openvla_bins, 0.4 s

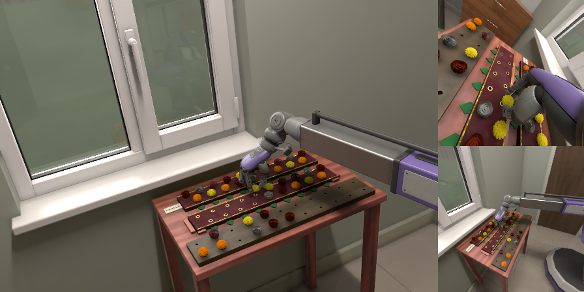R 117 132 1373, 12 88 46, -98 18 -10, 20, tips 15 28 121, 24 62 123, 6 64 122, -8 29 64, -17 31 57. Camera 804, -12 -88 -46

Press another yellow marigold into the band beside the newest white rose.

129 133 130 128 128 128 13 128 130 127 128 127 127 128 126 127 128 128 128 128 128 128
